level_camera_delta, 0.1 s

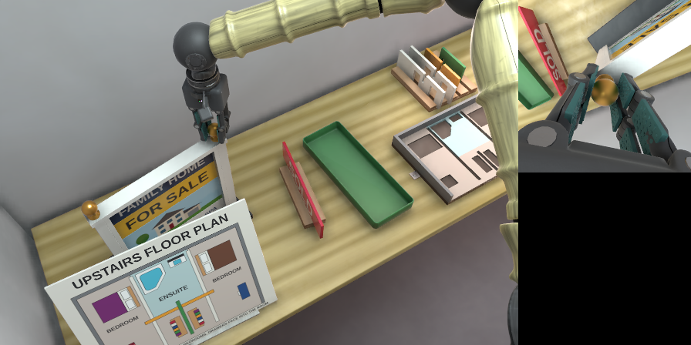R -151 816 705, 0 100 0, -97 0 22, 28. Base. Camera 1144, -5 81 58, 100 6 0

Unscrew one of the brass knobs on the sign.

R499499500500448500473 B500500500
